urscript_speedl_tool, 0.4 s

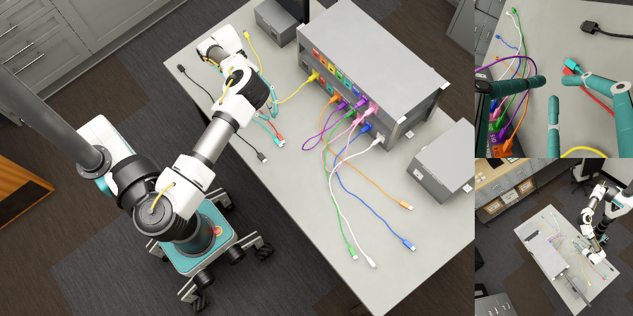R -92 1343 690, 44 58 -69, -31 82 48, 25, tips 0 -19 200, 16 9 200, -16 9 200. Base. Camera 1428, -14 92 37, 99 15 0

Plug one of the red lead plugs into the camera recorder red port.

speedl(in_tool([0.006, 0.025, 0.013, 0.00, 0.07, 0.06]), a=5)
rq_move(219)
set_thumb([0.000, 0.000, 0.000])
set_index([0.000, 0.000, 0.000])
set_middle([0.000, 0.000, 0.000])
set_base([0.000, 0.000, 0.000])
